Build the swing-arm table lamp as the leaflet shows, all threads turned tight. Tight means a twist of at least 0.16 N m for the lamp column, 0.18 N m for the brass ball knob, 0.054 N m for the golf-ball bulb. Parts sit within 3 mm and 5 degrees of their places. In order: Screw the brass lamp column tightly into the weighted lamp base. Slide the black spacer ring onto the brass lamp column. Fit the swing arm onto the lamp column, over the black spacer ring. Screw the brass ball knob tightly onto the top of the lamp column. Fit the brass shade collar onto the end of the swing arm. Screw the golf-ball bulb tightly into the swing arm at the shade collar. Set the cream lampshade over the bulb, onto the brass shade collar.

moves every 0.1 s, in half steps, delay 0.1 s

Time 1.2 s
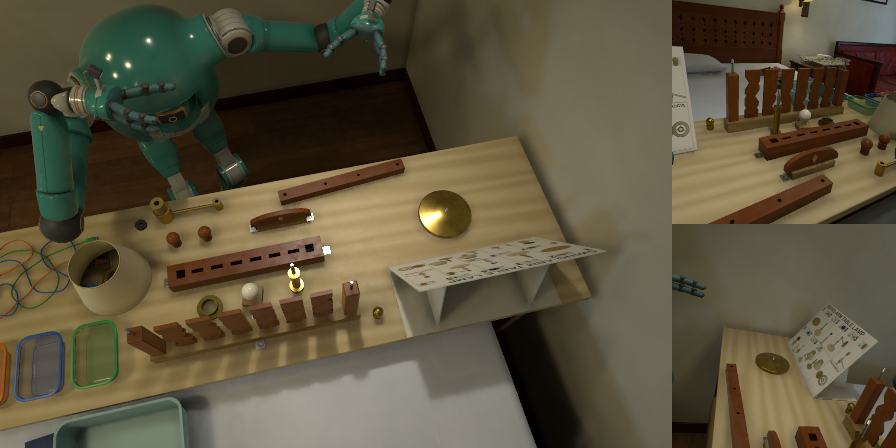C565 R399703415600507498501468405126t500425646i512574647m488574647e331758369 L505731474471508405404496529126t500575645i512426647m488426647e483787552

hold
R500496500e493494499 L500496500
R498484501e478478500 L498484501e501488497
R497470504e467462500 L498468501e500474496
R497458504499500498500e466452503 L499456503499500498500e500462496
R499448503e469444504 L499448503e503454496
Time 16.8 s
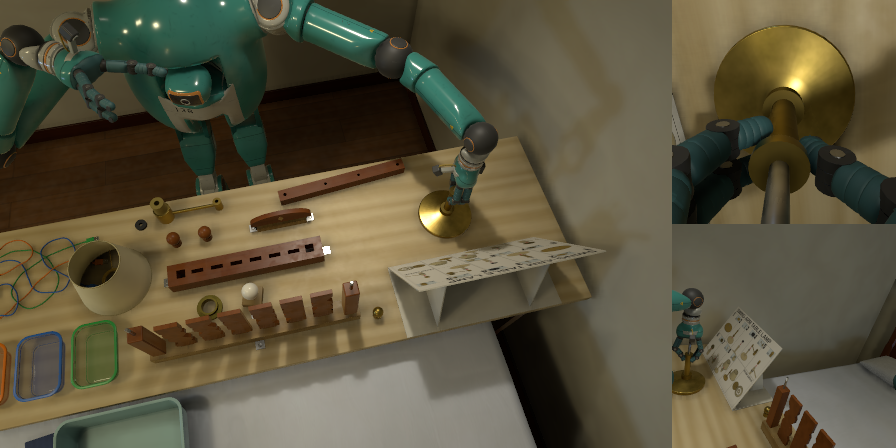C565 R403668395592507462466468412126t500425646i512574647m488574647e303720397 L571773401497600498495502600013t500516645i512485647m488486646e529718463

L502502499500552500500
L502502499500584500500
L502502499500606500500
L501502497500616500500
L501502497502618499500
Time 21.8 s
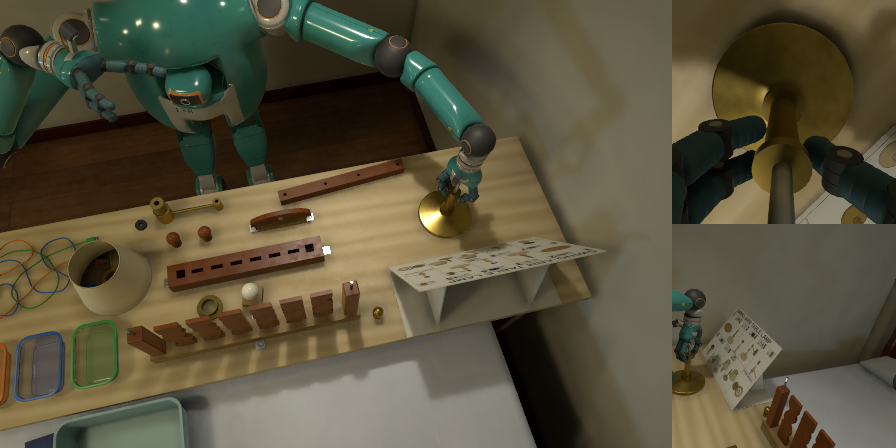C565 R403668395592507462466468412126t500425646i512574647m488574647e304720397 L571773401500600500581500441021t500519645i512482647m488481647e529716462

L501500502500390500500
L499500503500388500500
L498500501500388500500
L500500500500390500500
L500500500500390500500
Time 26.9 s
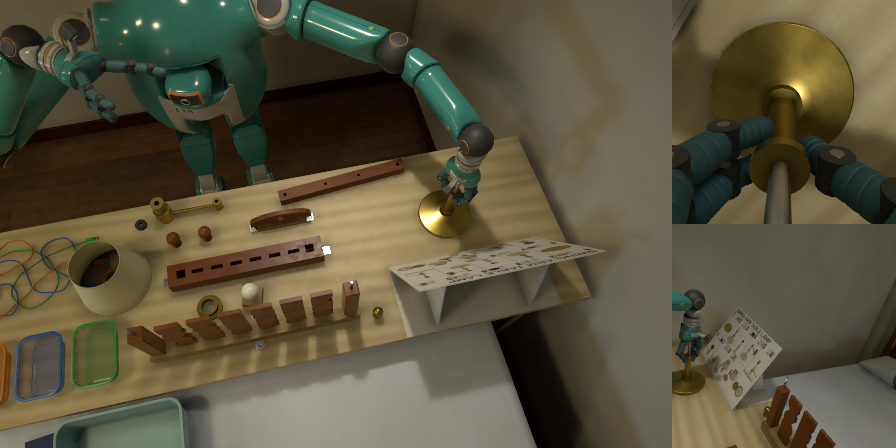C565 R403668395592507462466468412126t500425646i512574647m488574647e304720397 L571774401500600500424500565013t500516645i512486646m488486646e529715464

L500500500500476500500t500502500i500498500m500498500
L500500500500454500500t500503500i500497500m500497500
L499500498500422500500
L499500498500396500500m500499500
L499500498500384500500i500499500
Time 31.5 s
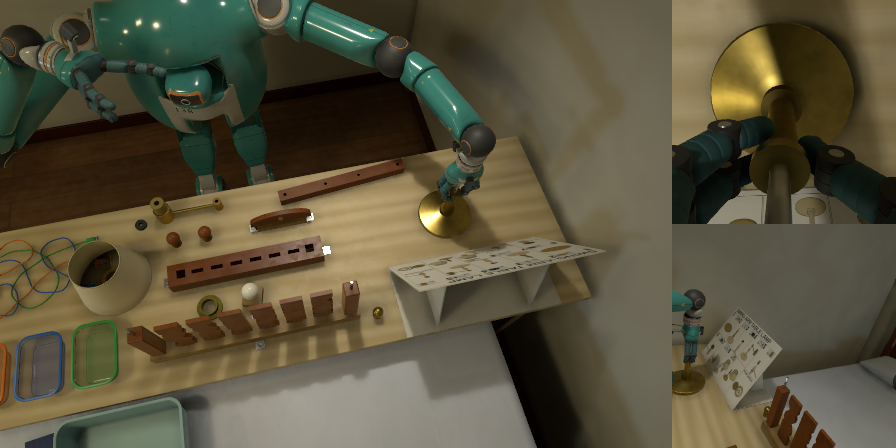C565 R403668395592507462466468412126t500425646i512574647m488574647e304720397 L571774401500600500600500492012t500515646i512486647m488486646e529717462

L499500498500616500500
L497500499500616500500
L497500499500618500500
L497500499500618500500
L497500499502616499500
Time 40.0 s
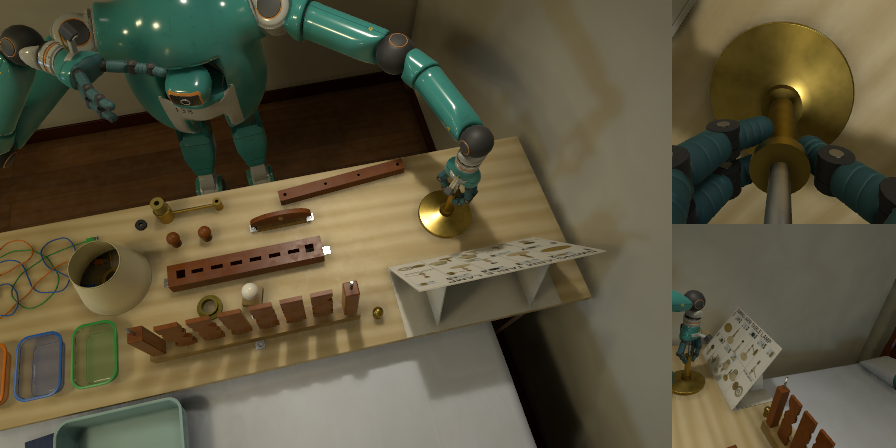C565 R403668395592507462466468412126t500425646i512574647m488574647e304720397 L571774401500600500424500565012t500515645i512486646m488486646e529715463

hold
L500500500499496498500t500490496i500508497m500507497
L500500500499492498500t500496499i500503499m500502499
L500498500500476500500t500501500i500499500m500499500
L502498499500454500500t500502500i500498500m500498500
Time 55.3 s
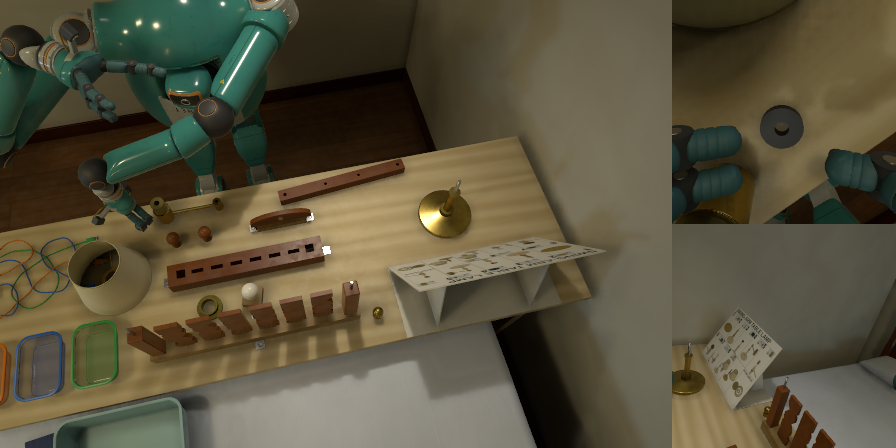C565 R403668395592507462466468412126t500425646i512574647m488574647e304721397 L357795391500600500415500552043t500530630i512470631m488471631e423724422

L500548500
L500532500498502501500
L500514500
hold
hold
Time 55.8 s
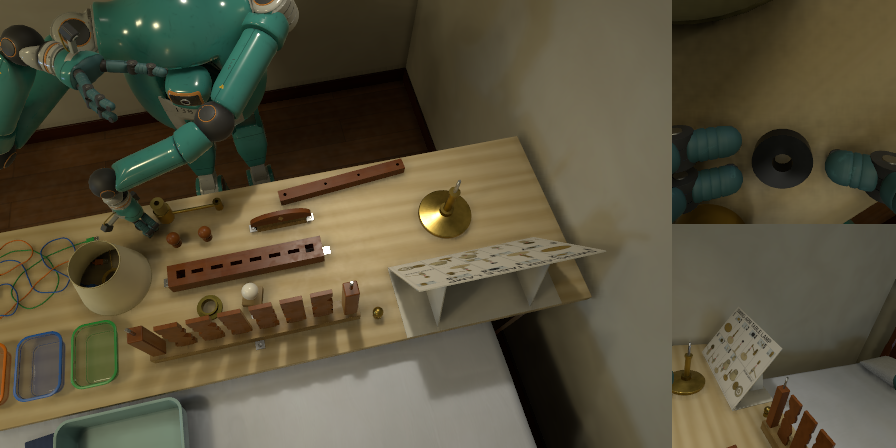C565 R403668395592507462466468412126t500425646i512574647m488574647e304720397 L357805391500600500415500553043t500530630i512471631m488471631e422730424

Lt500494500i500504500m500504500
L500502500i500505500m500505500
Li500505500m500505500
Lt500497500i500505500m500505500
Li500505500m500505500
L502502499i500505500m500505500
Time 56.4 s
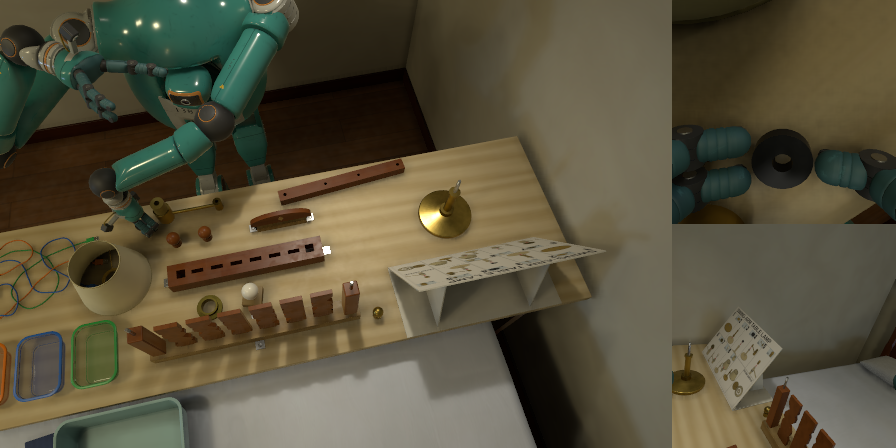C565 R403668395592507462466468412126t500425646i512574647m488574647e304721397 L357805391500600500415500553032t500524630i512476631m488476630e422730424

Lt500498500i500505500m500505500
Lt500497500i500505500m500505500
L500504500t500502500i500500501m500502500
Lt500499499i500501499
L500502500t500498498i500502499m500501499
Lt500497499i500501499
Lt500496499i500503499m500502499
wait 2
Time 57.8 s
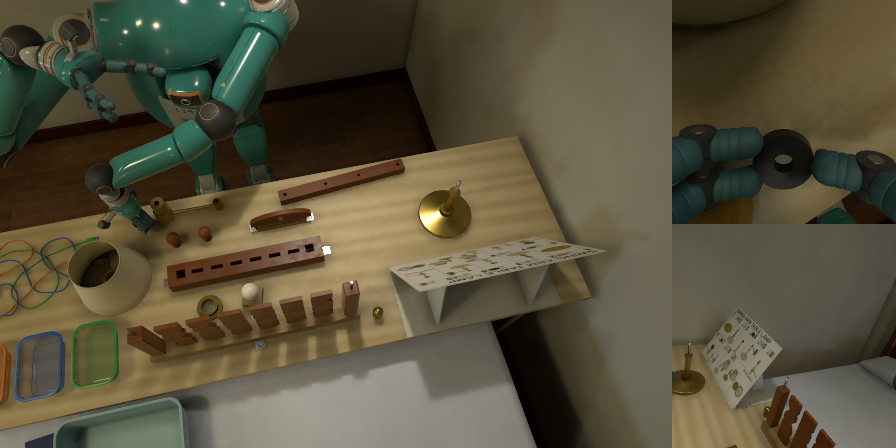C565 R403668395592507462466468412126t500425646i512574647m488574647e304720397 L357796391500600499415500553024t500523629i512481630m488481630e424725422

L526420485
L545416483
L562418481502500499500
L579424484
L590430490
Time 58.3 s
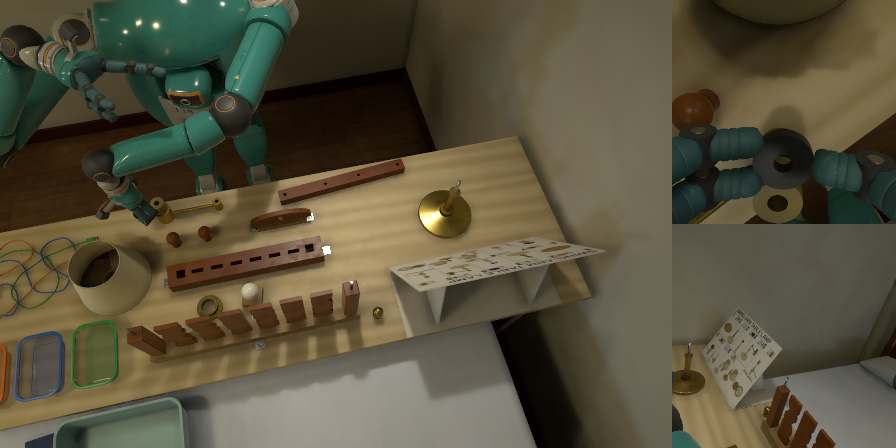C565 R403668395592507462466468412126t500425646i512574647m488574647e304721397 L368776387500600499415500553024t500523629i512481630m488481630e435715417

L600436496
L604440499
L606446502
L607452506502498499500
L611454509502494499500
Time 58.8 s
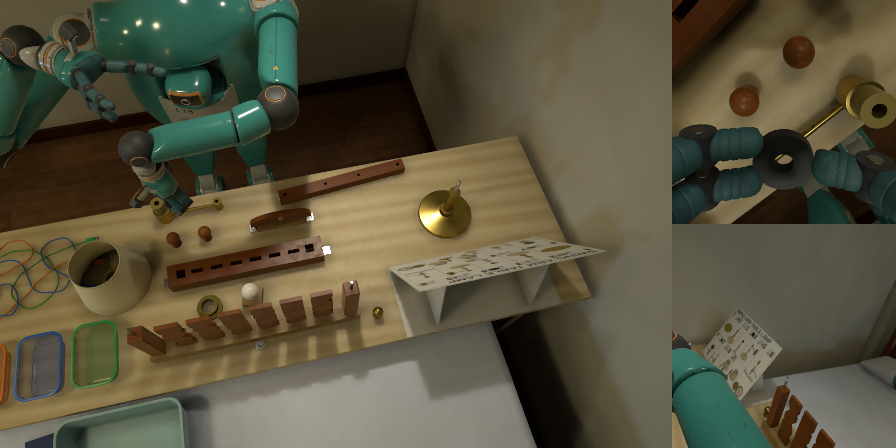C565 R403668395592507462466468412126t500425646i512574647m488574647e304721397 L399759386500600499415500552024t500523629i512481630m488481630e468704415

L613456508502490499500
L613458510502484499500
L613462510502476499500
L613466510502470499500
L614468511502466499500
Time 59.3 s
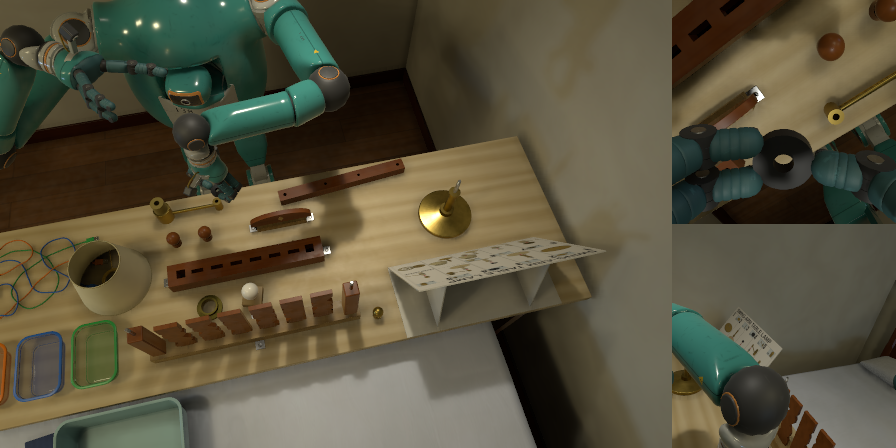C565 R403668395592507462466468412126t500425646i512574647m488574647e304721397 L427749389500600499408500539024t500523629i512481630m488481630e490700423

L614468511502464499500
L615470513500464500500
L616474511500464500500
L617476512502464499500
L617478512502464499500
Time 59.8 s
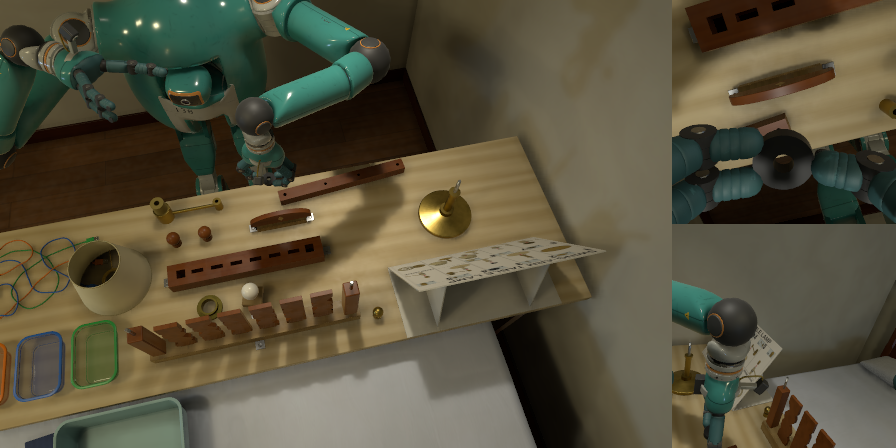C565 R403668395592507462466468412126t500425646i512574647m488574647e304721397 L461740392500600500400500503024t500523629i512481630m488481630e515695443

L619480512500464500500
L619484512500464500500
L619484512501464497500
L621488511501464497500
L619490512500464500500
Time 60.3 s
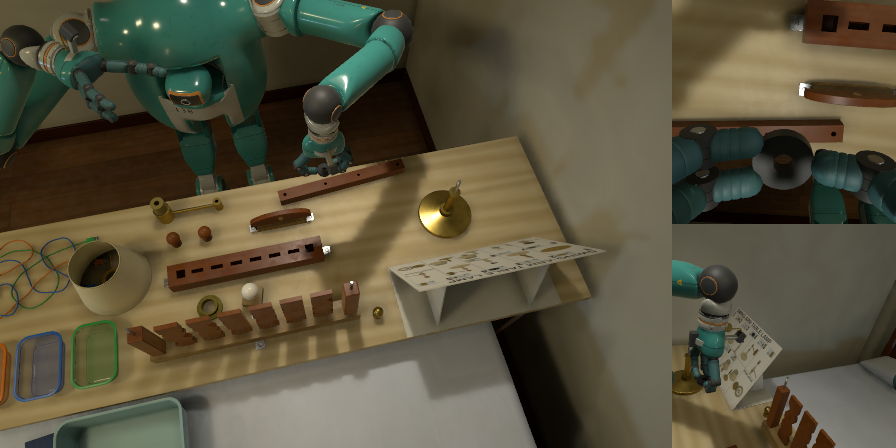C565 R403668395592507462466468412126t500425646i512574647m488574647e304721397 L494735395500600500405500469024t500523629i512481630m488481630e526694460

L621494511500464500500
L620496509501464497500e513490540
L618500510501464497500
L620502509499464498500
L621508511499464498500
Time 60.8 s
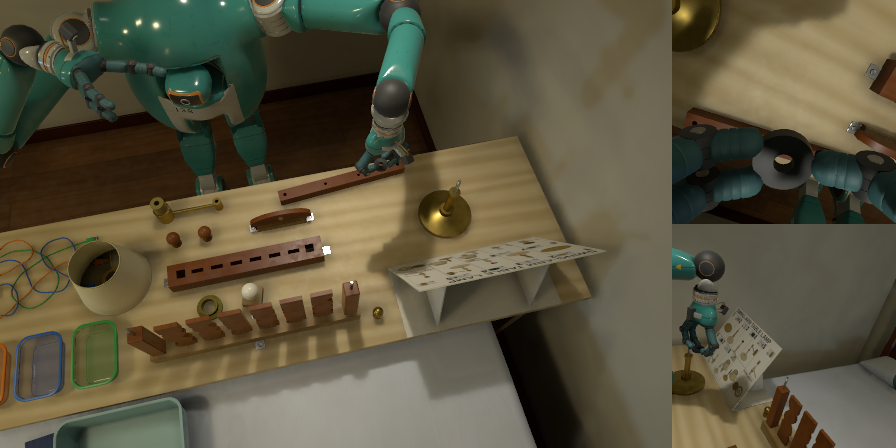C565 R403668395592507462466468412126t500425646i512574647m488574647e303720397 L523734398500600500419500442024t500523629i512481630m488481630e529692469

L620512509499464498500
L618518510499464498500
L615526509501464497500
L608538508501464497500
L594548506499466498500
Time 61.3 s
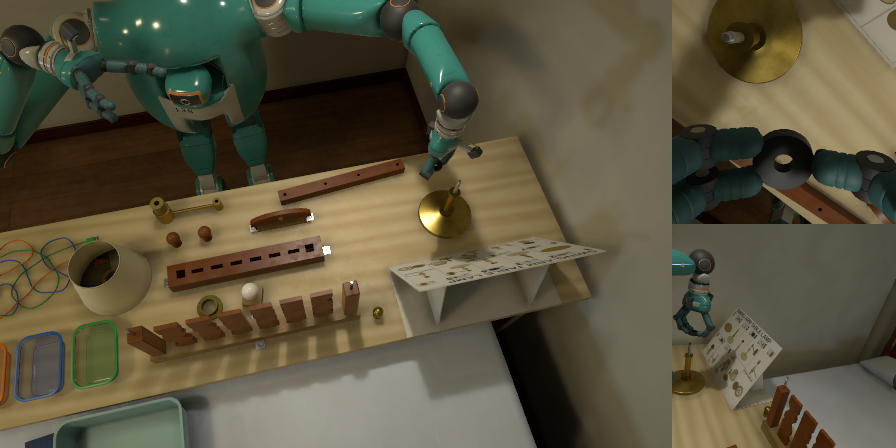C565 R403668395592507462466468412126t500425646i512574647m488574647e303720397 L558741400500600501446500416024t500523629i512481630m488481630e530696468

L575552504499472498500
L556550502501478497500
L533542500501486497500
L518534500499492498500
L506518499
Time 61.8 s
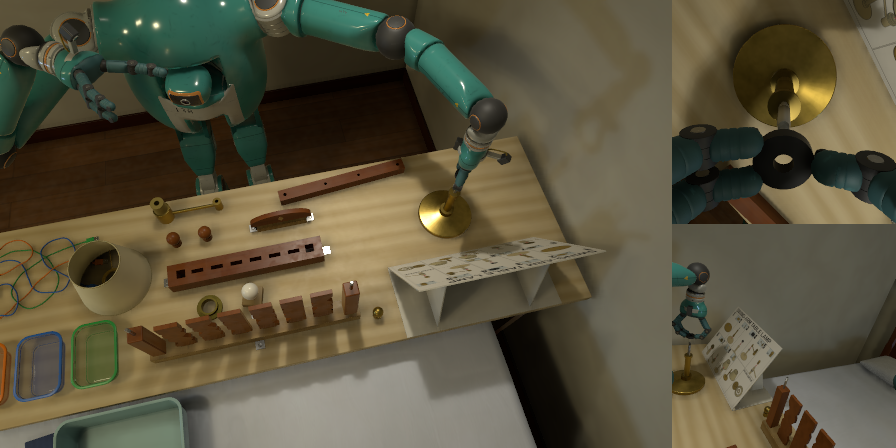C565 R403668395592507462466468412126t500425646i512574647m488574647e303720397 L571752401500600501462501408024t500523629i512481630m488481630e528701462

L502504499500498500500
hold
hold
L498502501
L498506501499500498500
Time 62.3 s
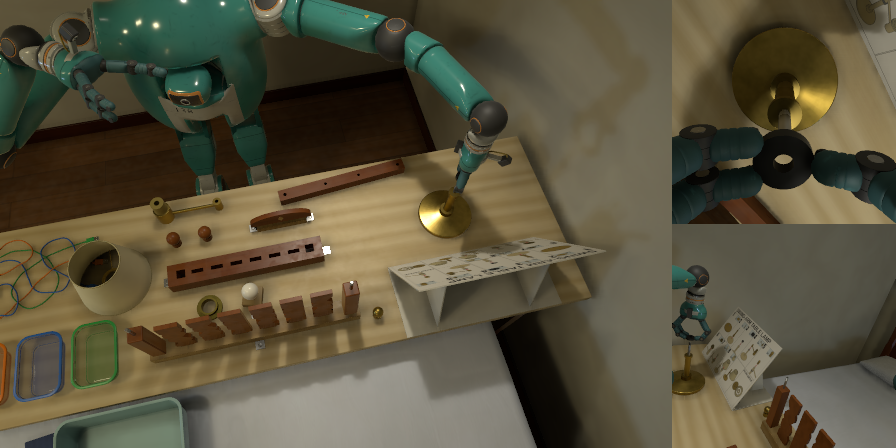C565 R403668395592507462466468412126t500425646i512574647m488574647e303720397 L571754401500600501463501407024t500523629i512481630m488481630e528702461

L497508499
L497510499
L497510499497500499500
L499510498
L500510500
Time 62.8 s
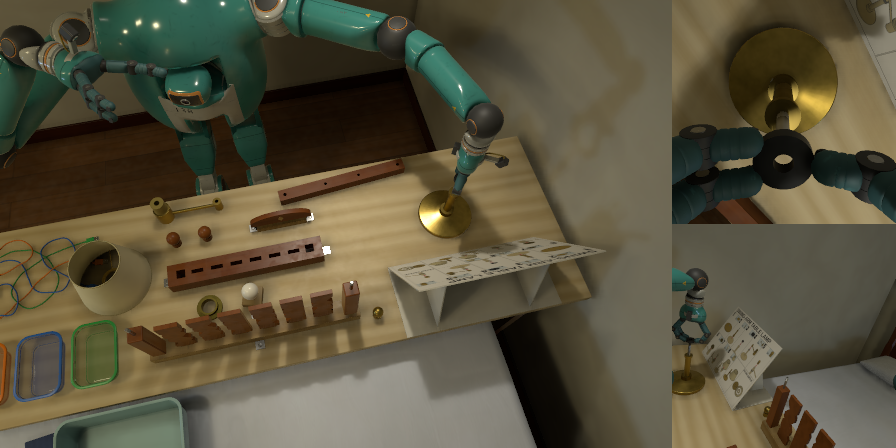C565 R403668395592507462466468412126t500425646i512574647m488574647e303721397 L571756401502600499463500407024t500523629i512481630m488481630e529703463

L500512500
L500510500
L500510500
L500510500
L500512500
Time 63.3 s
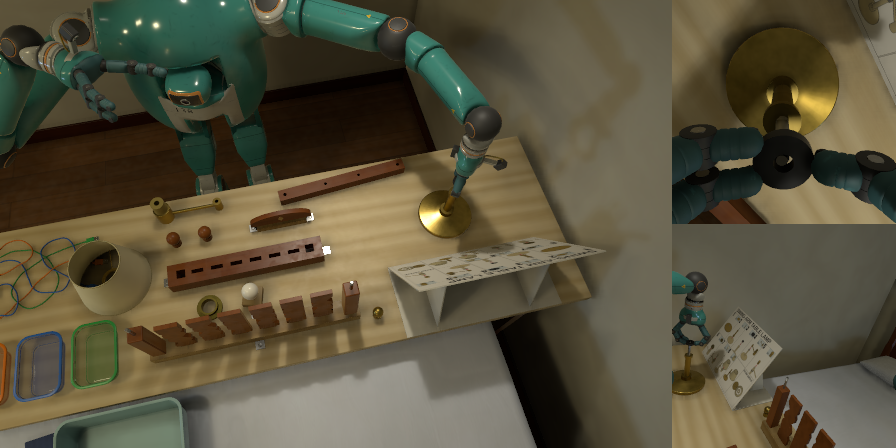C565 R403668395592507462466468412126t500425646i512574647m488574647e303721397 L571759401501600499463500407024t500523629i512481630m488481630e529704464

L500512500
L500512500
L500510500
L500510500
L500512500
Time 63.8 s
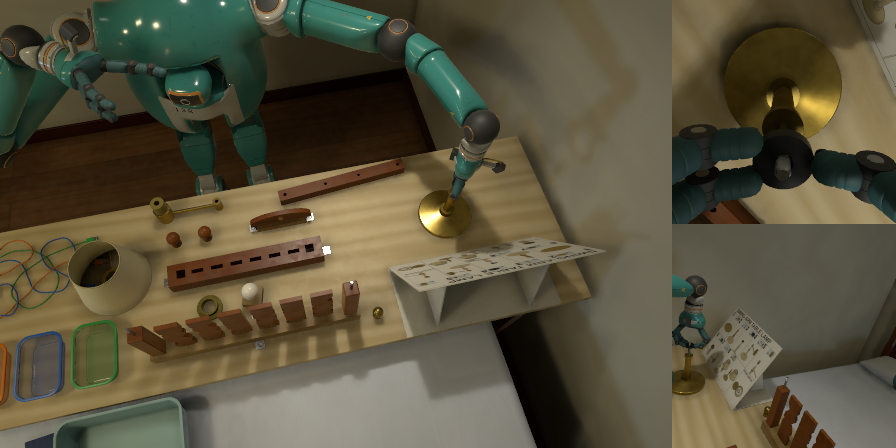C565 R403668395592507462466468412126t500425646i512574647m488574647e304721397 L571762401502600499463500407024t500523629i512481630m488481630e529705464

L500512500
L500512500
L500512500
L500512500
L500510500
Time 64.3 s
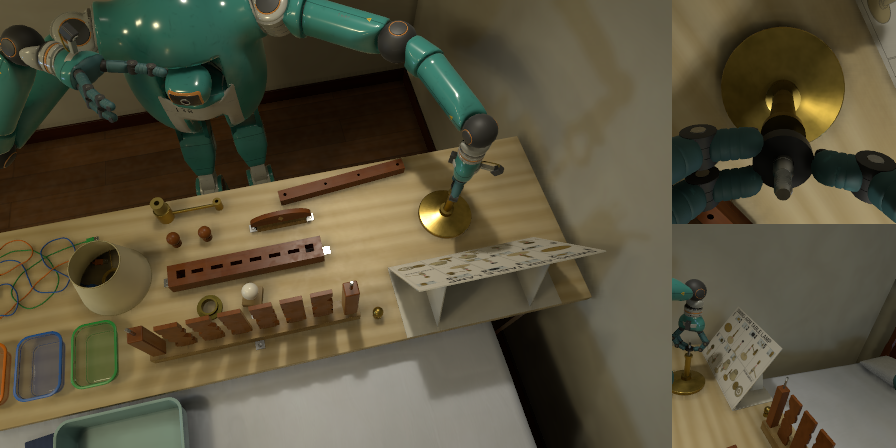C565 R403668395592507462466468412126t500425646i512574647m488574647e303721397 L571765401502600499463500407024t500523629i512481630m488481630e529707464

L499510498
L499510498
L500512500
L500512500
L500512500
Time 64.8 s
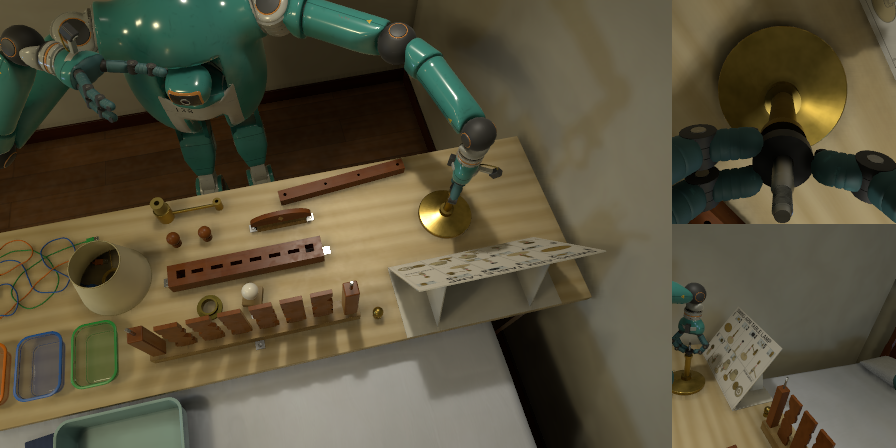C565 R403668395592507462466468412126t500425646i512574647m488574647e304720397 L571768401501600499463500407024t500523629i512481630m488481630e529708464

L500510500
L500510500
L500512500
L500512500
hold
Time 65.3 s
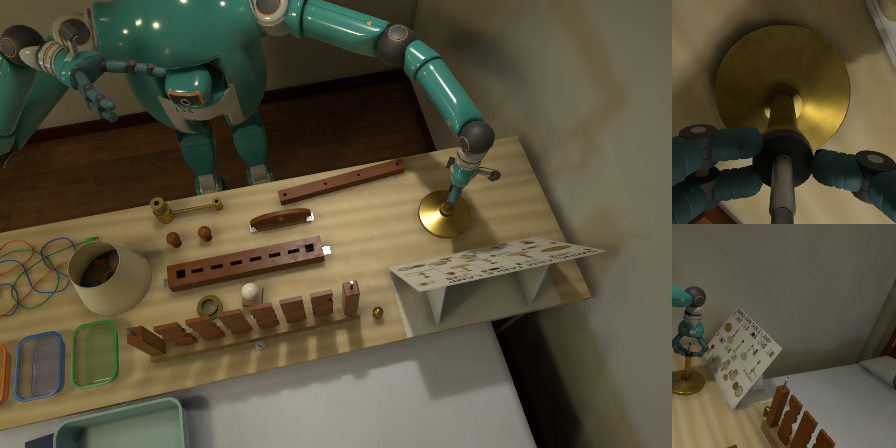C565 R403668395592507462466468412126t500425646i512574647m488574647e304720397 L571771401501600499463500407024t500523629i512481630m488481630e529709464

L500500500
hold
hold
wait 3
Lt500499501i500503500m500502501
Lt500507509i500493508m500492509
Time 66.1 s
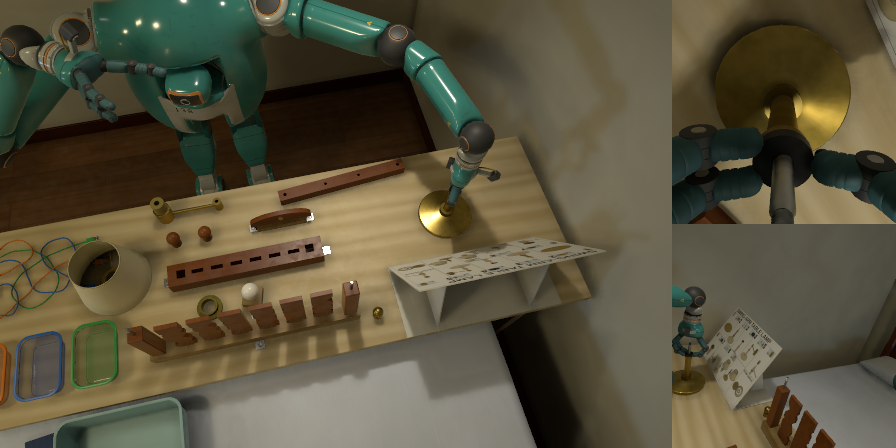C565 R403668395592507462466468412126t500425646i512574647m488574647e304721397 L571771401501600499463500407024t500523629i512481630m488481630e529709464

Lt500524516i500473517m500472517
Lt500542516i500453517m500454516
Lt500540508i500457508m500458507
Lt500525501m500475500
Lt500511498i500489498m500489498
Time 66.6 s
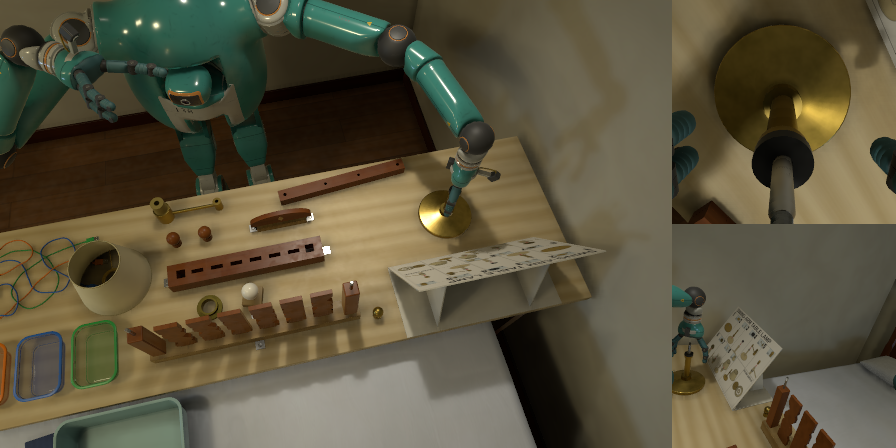C565 R403668395592507462466468412126t500425646i512574647m488574647e304721397 L571771401501600499463500407113t500566648i512436649m488436648e530709464

Lt500506498i500493498m500493498
Lt500504499i500495499m500495499
Lt500503499
hold
L500494500t500493500i500507500m500508500
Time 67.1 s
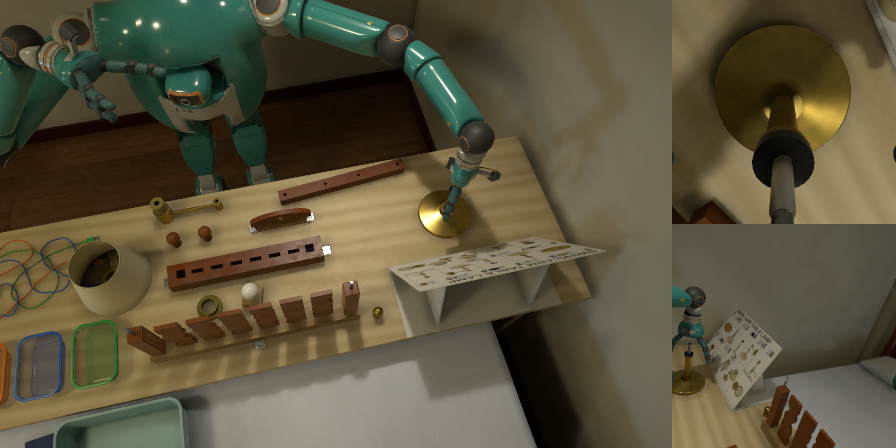C565 R403668395592507462466468412126t500425646i512574647m488574647e303720397 L571771401501600499463500407126t500574646i512426647m488426646e530709464

L500482500t500488500i500512500m500513500
L499468498t500488500i500511500m500512500
L497454499t500491500i500511500m500511500
L489444501500502500500t500494500i500511500m500512500
L474438501498506501500t500495500i500511500m500512500
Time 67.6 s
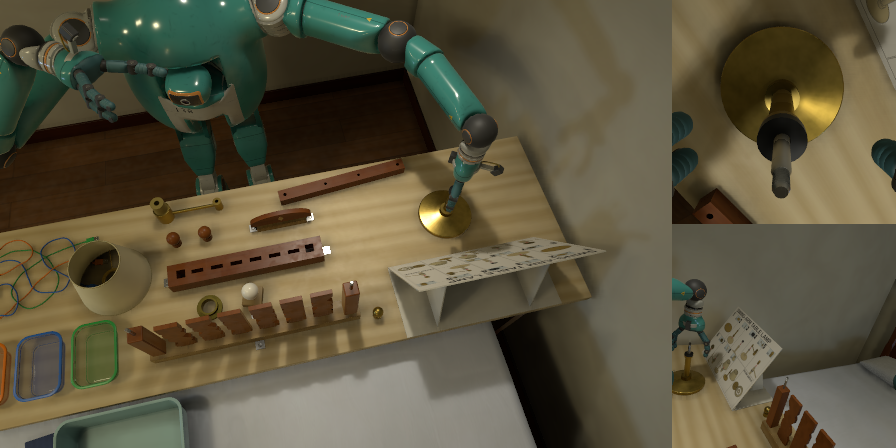C565 R403668395592507462466468412126t500425646i512574647m488574647e303720397 L570763401502600499463500407101t500560646i512441647m488442647e529706464

L456442501498510501500t500495500i500511500m500512500
L431454500496514500500t500493500i500511500m500512500
L410472501494518501500t500492500i500511500m500512500
L391488504492522502500t500491500i500511500m500505500
L379498503490524503500t500491500i500505500m500505500
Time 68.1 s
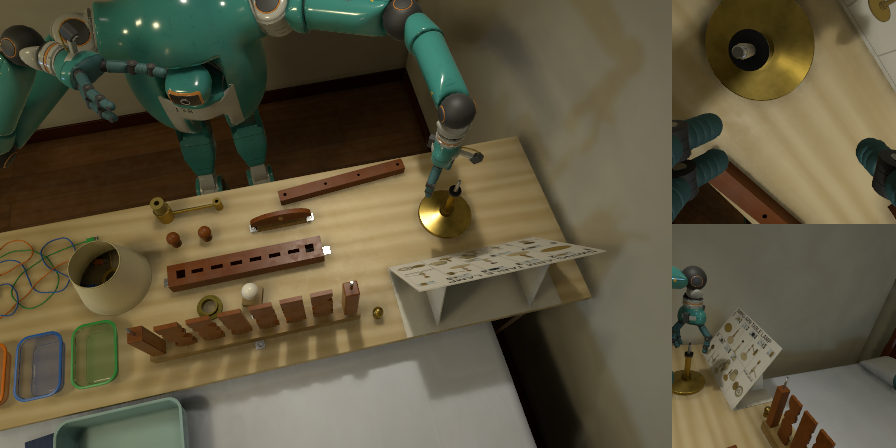C565 R403668395592507462466468412126t500425646i512574647m488574647e303721397 L550751401502600494449495414072t500549646i512460647m488461647e533698478

L376504504492524502500t500491500i500505500m500504500
L375506503492524502500t500491500
L375508503492524502500t500501500m500503500
L376508504491524500500t500491498i500510498m500510498
L376510504491524500500t500499500i500501500m500501500e499498494
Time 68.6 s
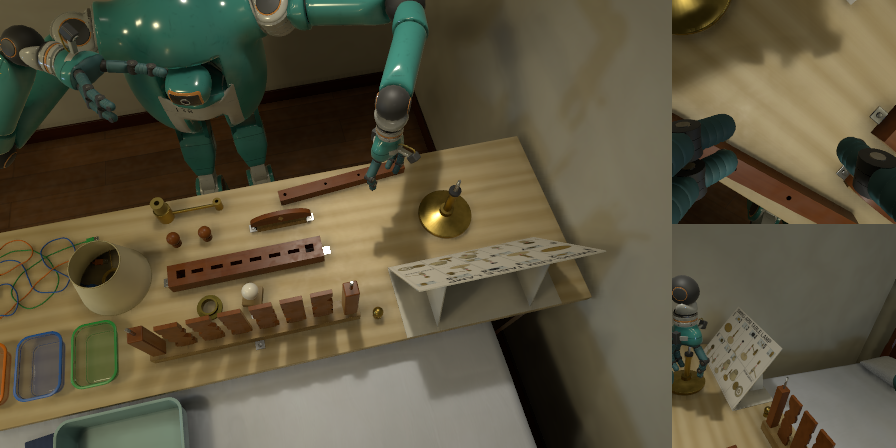C565 R403668395592507462466468412126t500425646i512574647m488574647e304721397 L519752402500599486433490426059t500541646i512464647m488465647e534696483

L377510502491524500500t500487498i500508499m500507499e498500481
L376510504491524500500t500499501i500496501m500496501e495504471
L376506504490524498500t500501500
L376508504490524498500
L376512504492524497500t500502500i500498500m500497500
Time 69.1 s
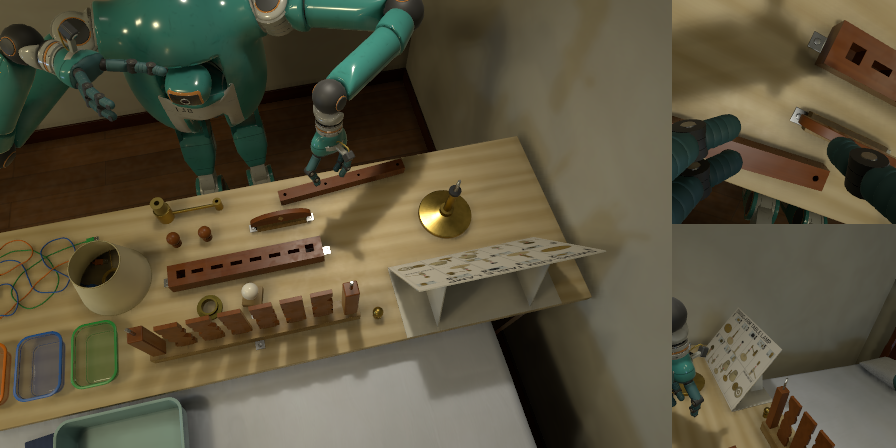C565 R403668395592507462466468412126t500425646i512574647m488574647e303720397 L486755403499597477418486444051t500535646i512466647m488467647e533697477

L377508502492524497500
L377510504492524497500m500499500
L378510505489524496500e455518406
L378510505488524494500e443516401
L377510504490522494500e427518395
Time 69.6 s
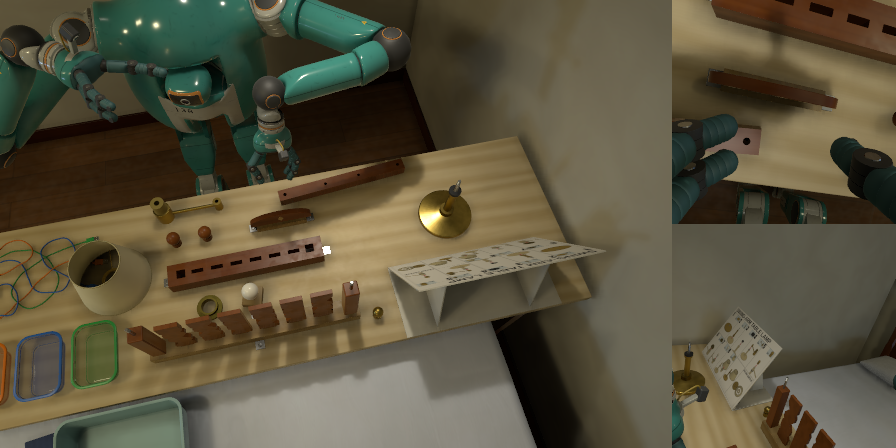C565 R403668395592507462466468412126t500425646i512574647m488574647e304721397 L449758404496595468407485467054t500536646i512465647m488465647e521704449

L376510504491522495500e413518398
L376510504490522494500e402514403
L377510504490522494500e391512413
L377510504490524494500e385508422
L378512505490524494500e377506435
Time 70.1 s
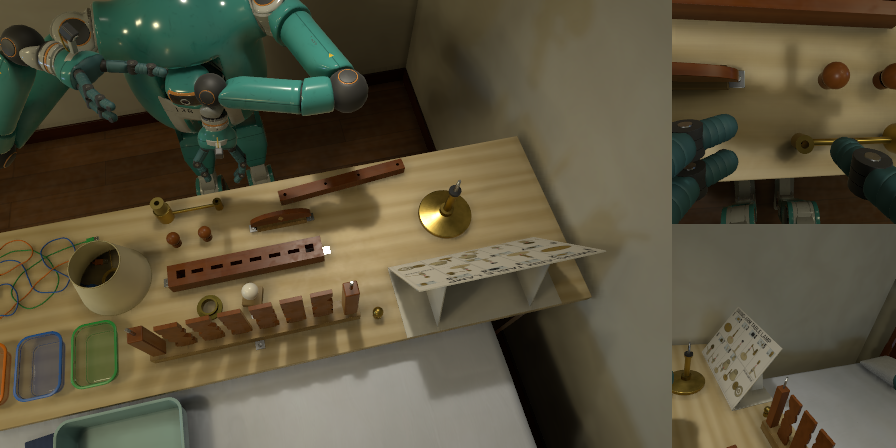C565 R403668395592507462466468412126t500425646i512574647m488574647e304720397 L416760405495592461401489489054t500536646i512465647m488465647e493708424

L377514504489522492500e374504445
L378514501488522493500
L383522501489522492500
L394524500490520494500
L414526497491516495500
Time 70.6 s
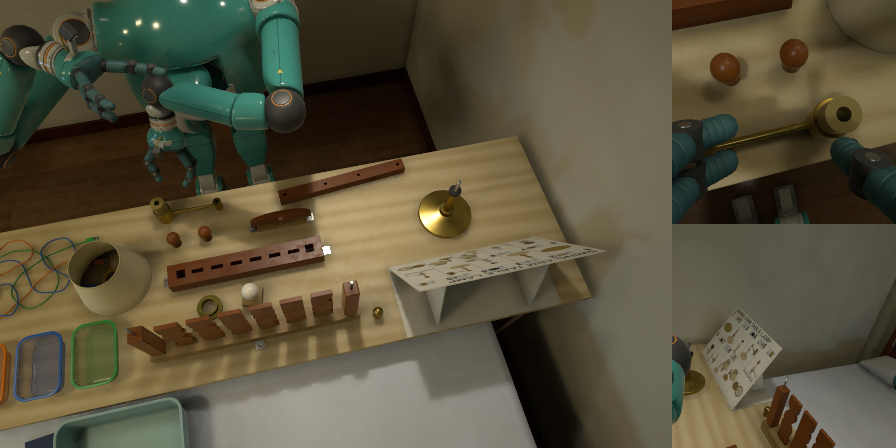C565 R403668395592507462466468412126t500425646i512574647m488574647e304720397 L387764406494589454400497507054t500536646i512465647m488465647e466708415

L435528494494512496500
L461526492496508497500
L480520494497506499500
L492510497
hold
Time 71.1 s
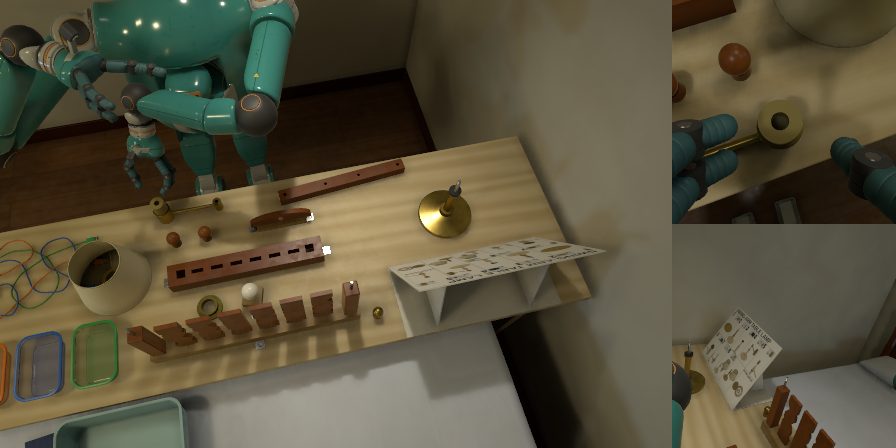C565 R403668395592507462466468412126t500425646i512574647m488574647e304720397 L374771404492587451401500516054t500536646i512465647m488465647e450711414

hold
L502512495
L504526489500498500500
L504540485
L500546482
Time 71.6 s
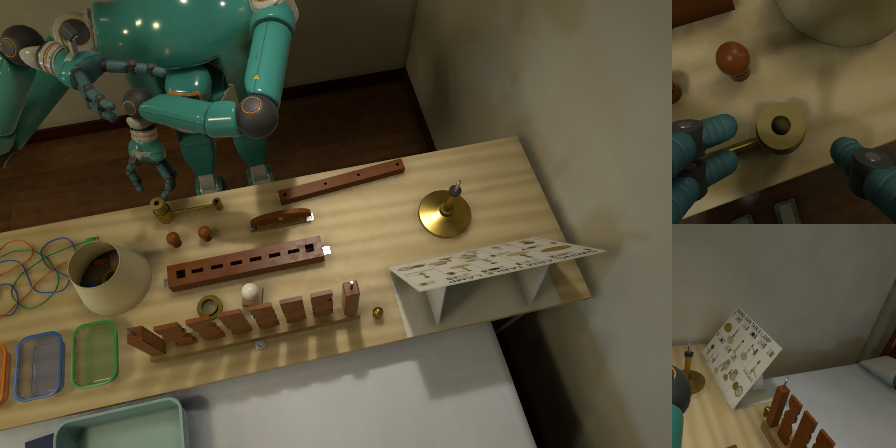C565 R403668395592507462466468412126t500425646i512574647m488574647e303721397 L374776402493587451401500515054t500536646i512465647m488465647e450714414

L498546483
L498540487
L499530489
L499518494
L501510497
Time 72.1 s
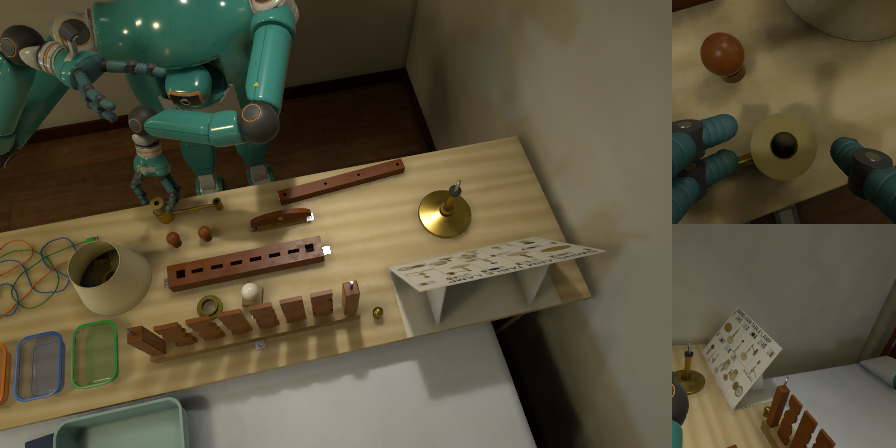C565 R403668395592507462466468412126t500425646i512574647m488574647e304720397 L374785399493587451401500515054t500536646i512465647m488465647e450719415

hold
L500500500
hold
Lt500496500i500505500m500504500
Lt500495500m500505500
Lt500495500i500505500m500505500
Lt500495500i500506500m500505500
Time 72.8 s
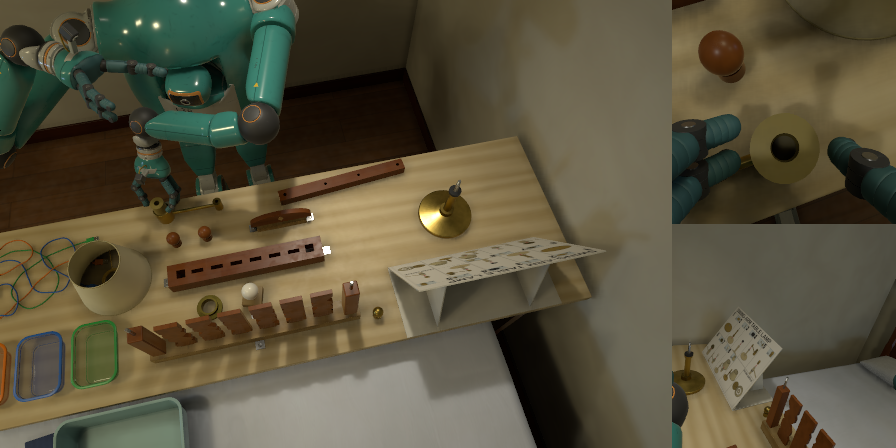C565 R403668395592507462466468412126t500425646i512574647m488574647e304721397 L374785399492587451401500515047t500533646i512469647m488468647e450720415

Lt500495500i500506500m500505500
Lt500495500i500506500m500505500
Lt500495500i500506500m500505500
Lt500495500i500506500m500505500
Lt500495500i500506500m500505500
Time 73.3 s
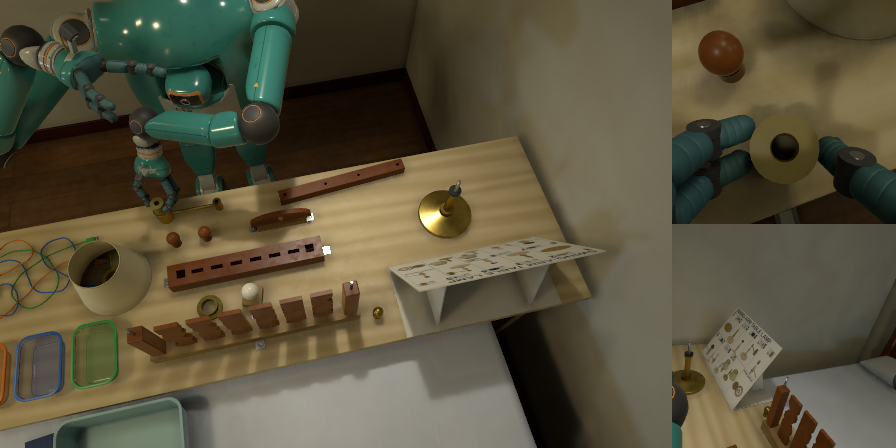C565 R403668395592507462466468412126t500425646i512574647m488574647e304721397 L374785399492587451401500515033t500525646i512477647m488475647e450720415

Lt500499500i500501500m500505500
Lt500498499i500503499m500501499
Lt500488496i500510496m500508497
Lt500478492i500518494m500515495
Lt500472488i500522492m500520493
L500498500i500522492
L502486499
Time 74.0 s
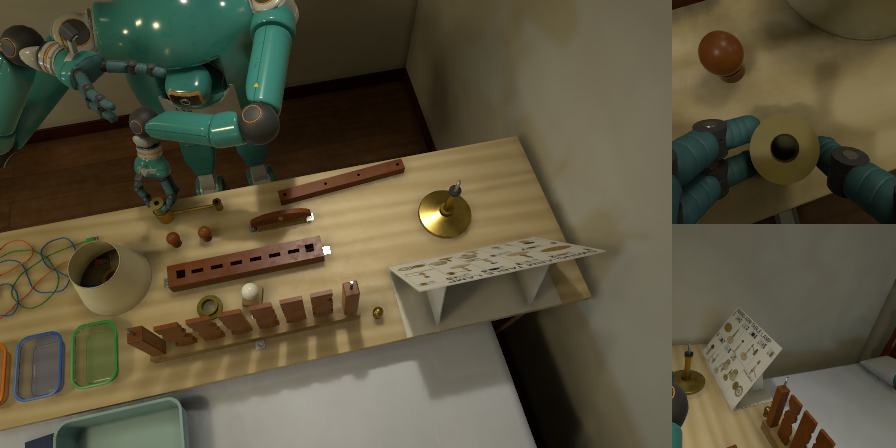C565 R403668395592507462466468412126t500425646i512574647m488574647e304721397 L374785399492587451401500515027t500523645i512479647m488479646e450720415

L508472498
L524460499
L542450500
L565444497
L583444498500502500500
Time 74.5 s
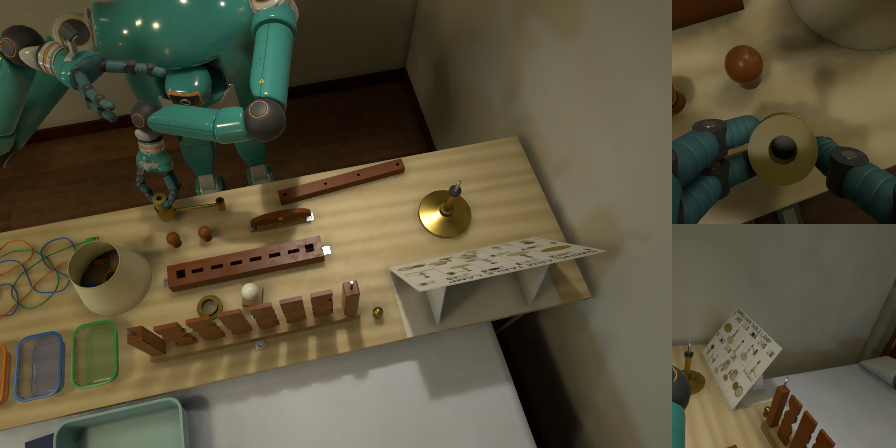C565 R403668395592507462466468412126t500425646i512574647m488574647e304720397 L379777398492587451401500515026t500522645i512479647m488480646e456715414

L599450499
L608456499500502500500
L614460496
L614460496i500523491
L614462496500502500500e616462566
